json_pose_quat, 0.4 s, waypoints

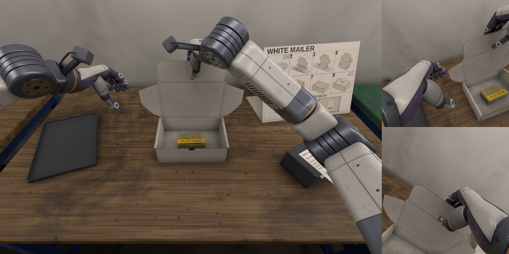R 656 -4 271, 34 18 -92, 93 11 36, 21, tips 15 27 124, 21 63 125, 4 63 125, -13 64 122, -27 65 109. L 566 199 238, 17 -42 -89, -98 -3 -17, 72, tips 15 -3 124, 21 -90 125, 4 -91 125, -13 -91 121, -27 -90 109. Base. Head 0 45. Camera 132 0 548, 71 0 -71, 0 -100 0
{"right": {"position": [0.656, -0.004, 0.271], "rotation": [0.071, 0.641, 0.742, 0.182], "gripper": 0.021, "thumb": [0.015, 0.027, 0.124], "index": [0.021, 0.063, 0.125], "middle": [0.004, 0.063, 0.125], "ring": [-0.013, 0.064, 0.122], "little": [-0.027, 0.065, 0.109]}, "left": {"position": [0.566, 0.199, 0.238], "rotation": [0.092, 0.686, -0.689, 0.216], "gripper": 0.072, "thumb": [0.015, -0.003, 0.124], "index": [0.021, -0.090, 0.125], "middle": [0.004, -0.091, 0.125], "ring": [-0.013, -0.091, 0.121], "little": [-0.027, -0.090, 0.109]}, "base": [0.000, 0.000, 0.000], "head": [0.000, 0.785]}

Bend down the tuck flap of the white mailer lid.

{"right": {"position": [0.656, -0.004, 0.265], "gripper": 0.008, "thumb": [0.015, 0.033, 0.124], "index": [0.021, 0.055, 0.125], "middle": [0.004, 0.055, 0.126], "ring": [-0.013, 0.055, 0.122], "little": [-0.027, 0.057, 0.109]}, "left": {"gripper": 0.073, "index": [0.021, -0.091, 0.125], "little": [-0.027, -0.092, 0.109]}}
